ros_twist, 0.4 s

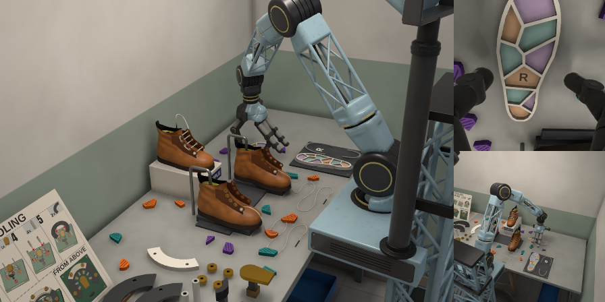R 625 -224 50, -4 0 -100, -99 -13 4, 87, tips 0 -56 176, 30 122 159, 0 54 178, -30 122 159. Camera -323 1329 945, 51 -73 -45, -83 -55 -3

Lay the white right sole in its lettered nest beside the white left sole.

twist: {linear: {x: 0.016, y: 0.004, z: -0.007}, angular: {x: 0.00, y: 0.00, z: -0.09}}
gripper: {position: 0.088}
thumb: {thumb_x: 0.000, thumb_y: 0.000, thumb_z: 0.000}
index: {index_x: 0.000, index_y: 0.000, index_z: 0.000}
middle: {middle_x: 0.000, middle_y: 0.000, middle_z: 0.000}
ring: {ring_x: 0.000, ring_y: 0.000, ring_z: 0.000}
